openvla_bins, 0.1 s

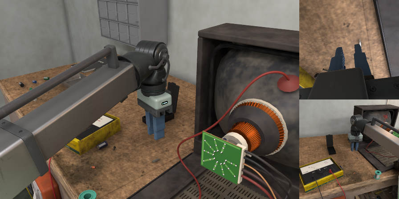R 17 89 745, 6 90 43, 54 34 -77, 22. Camera 479, -4 -90 -43

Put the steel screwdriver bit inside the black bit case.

127 132 124 129 134 132 59
